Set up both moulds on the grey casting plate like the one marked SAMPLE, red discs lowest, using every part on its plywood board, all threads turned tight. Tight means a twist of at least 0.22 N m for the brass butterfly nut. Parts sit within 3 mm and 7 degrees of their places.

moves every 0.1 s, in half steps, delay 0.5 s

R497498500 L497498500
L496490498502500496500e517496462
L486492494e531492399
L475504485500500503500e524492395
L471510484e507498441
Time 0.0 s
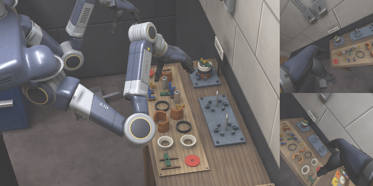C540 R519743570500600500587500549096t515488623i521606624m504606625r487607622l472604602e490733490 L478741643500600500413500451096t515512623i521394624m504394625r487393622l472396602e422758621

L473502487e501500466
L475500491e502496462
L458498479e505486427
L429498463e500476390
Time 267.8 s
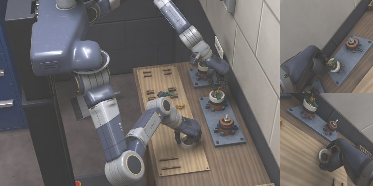C540 R534818561499600505599500514036t516512625i515582625m506545565r490542557l479541552e479763481 L566792610500600501401500511010t515471625i515435626m506456574r491460566l478461559e504710676

L499498501501444501500
L497500500501444501500
L497500500500444500500e516514447
L499500501500444500500
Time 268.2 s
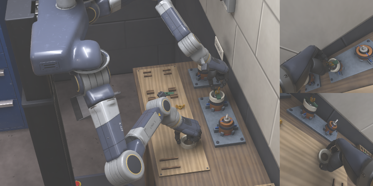C540 R534818561499600505599500514036t516512625i515582625m506545565r490542557l479541552e478763481 L565792610500600500405500469010t515471625i515435626m506456574r491460566l478461559e508711668

L499498501500444500500
L497500500500444500500e510516447
L497500500500444500500e509506442
L499498501501444501500
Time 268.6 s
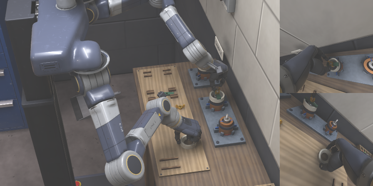C540 R534818561499600505599500514036t516512625i515582625m506545565r490542557l479541552e479763481 L565792610500600500426500433010t515471625i515435626m506456574r491460566l478461559e512715657

L499498501501446501500
L497500503500446500500
L497498503500452500500
L496500501500460500500
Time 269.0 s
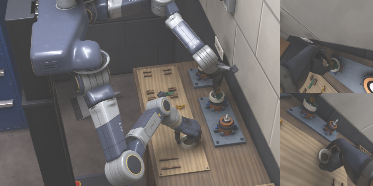C540 R534818561499600505599500514036t516512625i515582625m506545565r490542557l479541552e479763481 L566792610500600500461500408010t515471625i515435626m506456574r491460566l478461559e514717646

L497506503500476500500
L499514501
L497516503
L497516503
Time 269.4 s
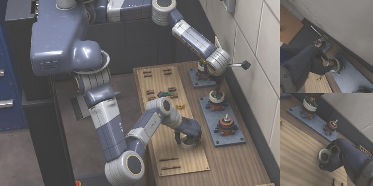C540 R534818561499600505599500514036t516512625i515582625m506545565r490542557l479541552e479763481 L566792610499600500500500400010t515471625i515435626m506456574r491460566l478461559e514722636

L499512501
L499508501t500500499
hold
L496500501
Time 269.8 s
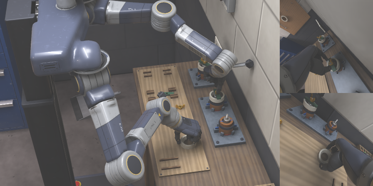C540 R534818561499600505599500514036t516512625i515582625m506545565r490542557l479541552e479763481 L565795610499600500511501401010t515471625i515435626m506456574r491460566l478461559e513725633

Le499492499
hold
L499498501
hold
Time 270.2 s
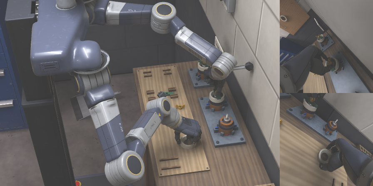C540 R534818561499600505599500514036t516512625i515582625m506545565r490542557l479541552e479763481 L566797610499600500511500401010t515471624i515435626m506456574r491460566l478461559e513726632

hold
L497498503499522499500
L497498503499542499500
L497498503500550500500
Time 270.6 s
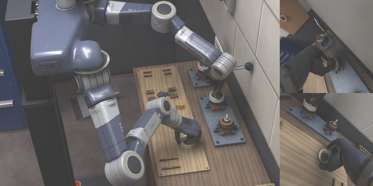C540 R534818561499600505599500514036t516512625i515582625m506545565r490542557l479541552e479762481 L566797610499600500511500401010t515471624i515435626m506456574r491460566l478461559e513725632

L497498503500552500500
L496498501500552500500e500478541
L496498501500552500500t498499500
L499498501500552500500
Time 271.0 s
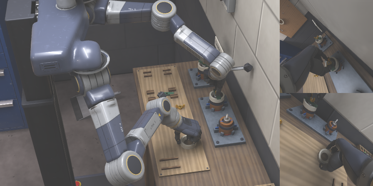C540 R534818561499600505599500514036t516512625i515582625m506545565r490542557l479541552e479762481 L566797610499600500495500400011t516472624i515435626m506456574r491460566l478461559e514723637

L499498501499550499500
L497498503499536499500e495486530
L497498503500524500500t498500500i500501499
L499498501500518500500
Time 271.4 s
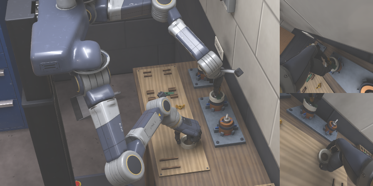C540 R534818561499600505599500514036t516512625i515582625m506545565r490542557l479541552e478762481 L566797610499600501457500410011t516471624i515435626m506456574r491460566l478461559e514719646

L499498501500516500500
L497498500500516500500
L499498501499520499500t498499501
L499498501499532499500e494486525
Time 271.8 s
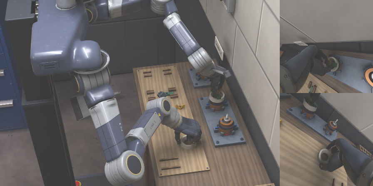C540 R534818561499600505599500514036t516512625i515582625m506545565r490542557l479541552e479763481 L565797610499600501433500426011t516471624i515435626m506456574r491460566l478461559e513716653

L499498501500544500500t498499500
L497498500500552500500
L497498503499552499500
L499498501499552499500i500501500e485486539
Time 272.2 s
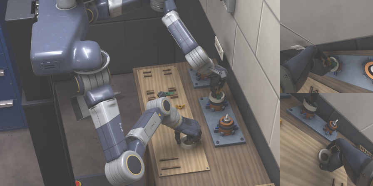C540 R534818561499600505599500514036t516512625i515582625m506545565r490542557l479541552e479763481 L566797610499600501424500435011t515471625i515435625m506456574r491460566l478461559e512715656

L497498500500552500500
L497496500500552500500t500500499
L499498501499552499500e482492536
Rt499508499 L499498501499552499500
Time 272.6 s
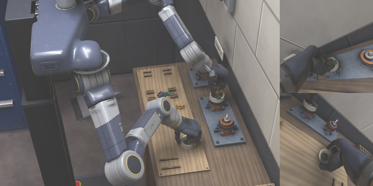C540 R534818561499600505599500514036t516512625i515582625m506545565r490542557l479541552e478762481 L566797610500600501406500467010t514471625i515435625m506456574r491460566l478461559e509713665

L497498500500552500500
L497498500500552500500t500499500e487490521
L497498500499550499500
L497498500499550499500
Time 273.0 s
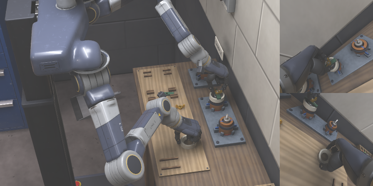C540 R534818561499600505599500514036t516512625i515582625m506545565r490542557l479541552e478762481 L566797610500600501400500505011t514471624i515435625m506456574r491460566l478461559e505710673

L497498500500546500500
L499498499500532500500
Lt501500500
hold
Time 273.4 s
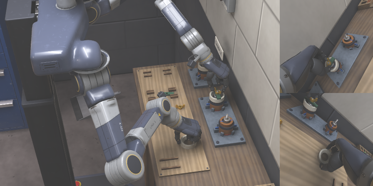C540 R534818561499600505599500514036t515512624i515582625m506545565r490542557l479541552e478763481 L565797610500600501410500543011t514471624i515435625m506456574r491460566l478461559e502708678

Li500502500
hold
hold
hold
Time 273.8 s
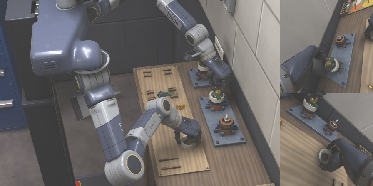C540 R534818561499600505599500514036t515512624i515582625m506545565r490542557l479541552e478763481 L566797610500600501422500562011t515471624i515435625m506456574r491460566l478461559e501711681

Rt501507500 L496500498e503494494
Le503494494
hold
Li500501500
L496498498
L496498498500492500500e501504499
L496500498500474500500e501506499
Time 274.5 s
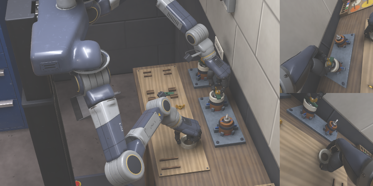C540 R534818561500600505599500514036t515512624i515582625m506545565r490542557l479541552e478763481 L566797610500600501422500562010t516471624i515436626m506456574r491460566l478461559e501710680

L496500498500458500500i501501499e504516496
L497490500500466500500
L499476501499484499500
L499474501499480499500
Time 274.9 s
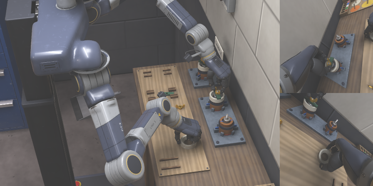C540 R534818561499600505599500514036t515512625i515582625m506545565r490542557l479541552e478762481 L566797610500600501420500561010t516471624i515435626m506456574r491460566l478461559e501710680

L499480501500460500500
L499494499500464500500i499499500
L499508499501482499500
L497518500
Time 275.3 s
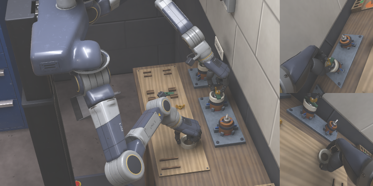C540 R534818561499600505599500514036t515512625i515582625m506545565r490542557l479541552e478762481 L565795609500600500409500542010t516471624i516436625m506456574r491460566l478461559e501710680

L497518503500500500500
L499512501
L499508501
L497504500
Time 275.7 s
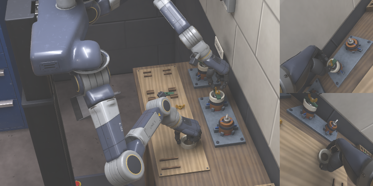C540 R534818561499600505599500514036t515512625i515582625m506545565r490542557l479541552e479762481 L565793609500600501402500521010t516471624i515436625m506456574r491460566l478461559e503711678

hold
hold
hold
hold
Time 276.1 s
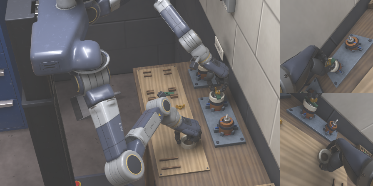C540 R534818561499600505599500514036t515512625i515582625m506545565r490542557l479541552e478762481 L565797609500600501402500521010t516471624i515436625m506456574r491460566l478461559e503713678

L499498501
L500498503
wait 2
L497498500500520500500e499492501
L497500500500540500500
L499500501500548500500
L499498501500548500500
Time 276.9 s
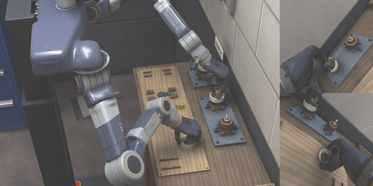C540 R534818561499600505599500514036t515512625i515582625m506545565r490542557l479541552e478762481 L566797610500600501402500521010t516471624i515436625m506456574r491460566l478461559e503713678

L499496501501546499500
L499498501500546497500
L496500501500548500500
L496500501500550500500t499500500
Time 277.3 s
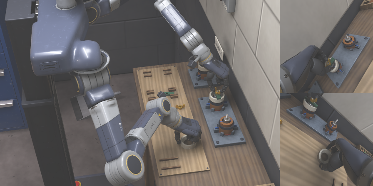C540 R534818561499600505599500514036t515512625i515582625m506545565r490542557l479541552e479763481 L565797610500600501408500540010t516471624i515436625m506456574r491460566l478461559e502712680

L497500500500550500500e494558500
Rt502508499 L497500500500548500500
L497500500500548500500i500501501
L497500500500548500500
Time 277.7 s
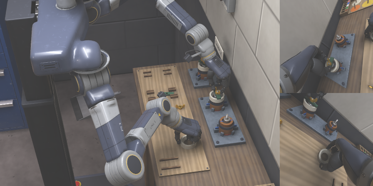C540 R534818561499600505599500514036t515512625i515582625m506545565r490542557l479541552e479763481 L566797610501600501427500569011t516471624i515435625m506456574r491460566l478461559e499718683

L497500500500550500500t498500500e514520471
L496500501501550499500
L497500500501548499500
L497500500500544500500
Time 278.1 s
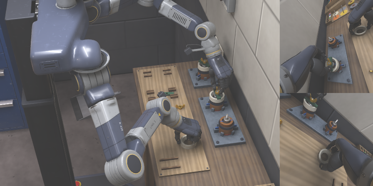C540 R534818561500600505599500514036t516512624i515582625m506545565r490542557l479541552e478762481 L566797610500600500456500590011t516471624i515435625m506456574r491460566l478461559e499729682

L497498500500528500500i501502499
Rt499507500 Lt499499500
hold
hold
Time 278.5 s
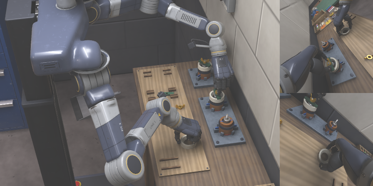C540 R534818561499600505599500514036t517512624i515582625m506545565r490542557l479541552e478763481 L566797610501600500492500600011t515472624i515434626m506456574r491460566l478461559e503733675

L497500503500472500500t499498500e487496527
L497496503500450500500
L497484503499464499500
L497476500499484499500t501500500
